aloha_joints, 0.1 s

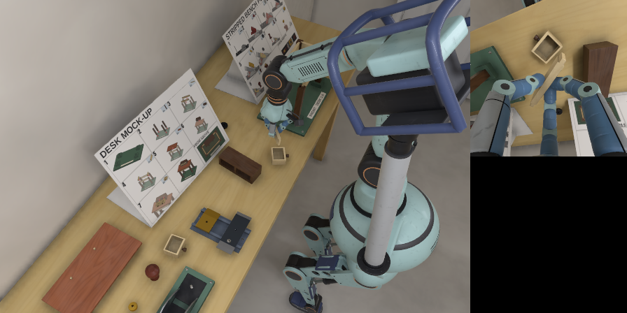R joints 2 -6 128 -3 49 -42, 307 -23 140, -1 -4 -100, 74 67 -4, 6, tips 0 -15 147, 6 7 145, -7 7 144. Torso joints 226. Base. Camera 15 799 1167, 28 -52 -80, -88 -47 1
[0.036, -0.108, 2.228, -0.051, 0.864, -0.736, 0.04, 0.000, -0.015, 0.147, 0.006, 0.007, 0.145, -0.007, 0.007, 0.144, 0.226, 0.000, 0.000, 0.000]

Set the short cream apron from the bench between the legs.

[0.112, -0.115, 2.174, -0.060, 0.916, -0.965, 0.00, 0.000, -0.005, 0.142, 0.001, 0.000, 0.141, -0.002, 0.001, 0.141, 0.226, 0.000, 0.000, 0.000]
